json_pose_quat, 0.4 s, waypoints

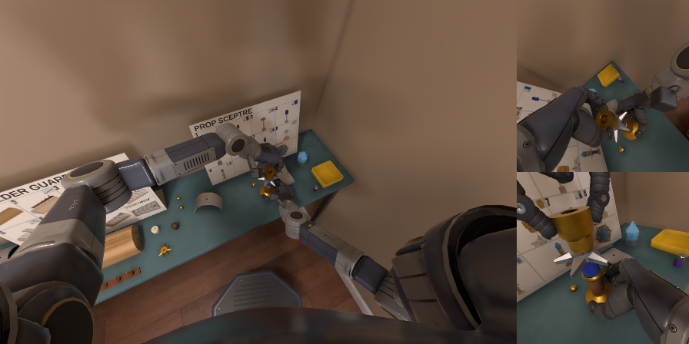R 475 -99 815, 46 55 -69, 78 -63 1, 29, tips 22 17 125, 18 77 125, 7 45 63, -10 42 56, -22 42 51. L 477 -95 964, 0 0 -100, -29 96 0, 33, tips 16 -23 124, 24 -70 125, 7 -71 125, -10 -41 57, -22 -41 52. Base. Camera 98 -9 1572, 53 -7 -84, -12 -99 0
{"right": {"position": [0.475, -0.099, 0.815], "rotation": [0.163, -0.829, -0.399, -0.356], "gripper": 0.029, "thumb": [0.022, 0.017, 0.125], "index": [0.018, 0.077, 0.125], "middle": [0.007, 0.045, 0.063], "ring": [-0.010, 0.042, 0.056], "little": [-0.022, 0.042, 0.051]}, "left": {"position": [0.477, -0.095, 0.964], "rotation": [0.001, -0.144, 0.990, 0.002], "gripper": 0.033, "thumb": [0.016, -0.023, 0.124], "index": [0.024, -0.070, 0.125], "middle": [0.007, -0.071, 0.125], "ring": [-0.010, -0.041, 0.057], "little": [-0.022, -0.041, 0.052]}, "base": [0.000, 0.000, 0.000]}

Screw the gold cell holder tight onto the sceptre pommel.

{"right": {"position": [0.474, -0.100, 0.802], "rotation": [0.165, -0.833, -0.401, -0.344], "gripper": 0.013, "thumb": [0.016, 0.031, 0.123], "index": [0.016, 0.065, 0.123], "ring": [-0.011, 0.042, 0.056], "little": [-0.021, 0.040, 0.052]}, "left": {"position": [0.478, -0.094, 0.963], "rotation": [0.000, 0.191, 0.981, -0.001], "gripper": 0.018, "thumb": [0.016, -0.036, 0.121], "index": [0.023, -0.064, 0.124], "middle": [0.006, -0.062, 0.122], "ring": [-0.011, -0.042, 0.056], "little": [-0.022, -0.042, 0.050]}}
